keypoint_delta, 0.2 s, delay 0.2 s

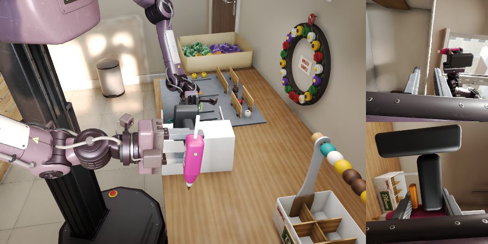R 10 365 432, 97 15 17, 15 -99 1, 50. L 12 508 718, 5 0 -100, 0 -100 0, 25. Base. Camera 656, -3 57 82, 100 5 0

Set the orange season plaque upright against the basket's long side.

R500499500500496500499505500 L499500505500495499500504499
